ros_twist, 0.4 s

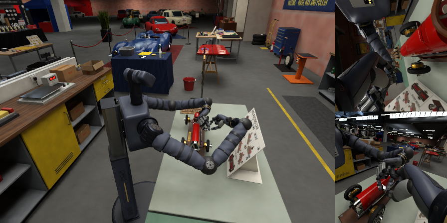R 487 -165 211, -49 44 -76, 20 90 39, 12, tips 15 28 124, 15 66 125, 6 43 74, -10 41 65, -22 39 60. L 465 -143 177, 4 -86 -51, 98 12 -12, 4, tips 15 -32 124, 16 -58 126, 7 -44 64, -10 -43 57, -22 -41 52. Base. Camera -116 -1008 892, 29 82 -49, 94 -35 -3

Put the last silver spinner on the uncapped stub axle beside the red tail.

right_twist: {linear: {x: 0.019, y: -0.016, z: 0.031}, angular: {x: 0.00, y: 0.00, z: 0.00}}
right_gripper: {position: 0.012}
right_thumb: {thumb_x: 0.000, thumb_y: 0.000, thumb_z: 0.000}
right_index: {index_x: 0.000, index_y: 0.000, index_z: 0.000}
right_middle: {middle_x: 0.000, middle_y: 0.000, middle_z: 0.000}
right_ring: {ring_x: 0.000, ring_y: 0.000, ring_z: 0.000}
right_little: {little_x: 0.000, little_y: 0.000, little_z: 0.000}
left_twist: {linear: {x: 0.000, y: 0.000, z: 0.000}, angular: {x: 0.00, y: 0.00, z: 0.00}}
left_gripper: {position: 0.001}
left_thumb: {thumb_x: 0.000, thumb_y: 0.000, thumb_z: 0.000}
left_index: {index_x: 0.000, index_y: 0.000, index_z: 0.000}
left_middle: {middle_x: 0.000, middle_y: 0.000, middle_z: 0.000}
left_ring: {ring_x: 0.000, ring_y: 0.000, ring_z: 0.000}
left_little: {little_x: 0.000, little_y: 0.000, little_z: 0.000}
cmd_vel: {linear: {x: 0.000, y: 0.000}, angular: {z: 0.000}}
